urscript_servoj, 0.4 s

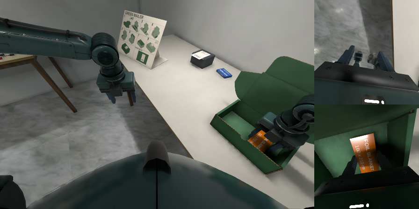R joints 65 94 -83 128 -103 74 -87, 302 -400 31, 3 -4 -100, -84 -55 0, 57. L joints 114 36 -115 114 96 -71 79, 430 129 132, 14 1 -99, 7 -100 0, 70. Torso joints 325. Base. Head 0 49. Camera 107 0 470, 66 0 -75, 0 -100 0
servoj([1.1305, 1.6463, -1.4567, 2.2302, -1.8053, 1.2929, -1.5248]) # right
rq_move(123) # right
servoj([1.9924, 0.6254, -2.0049, 1.9906, 1.6730, -1.2466, 1.3712]) # left
rq_move(94) # left
set_torso([0.325])
set_base([0.000, 0.000, 0.0000])
set_head([-0.0016, 0.8507])

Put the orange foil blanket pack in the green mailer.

servoj([1.1080, 1.6336, -1.4742, 2.2170, -1.8318, 1.2617, -1.5162]) # right
rq_move(85) # right
set_base([0.000, 0.000, 0.0001])
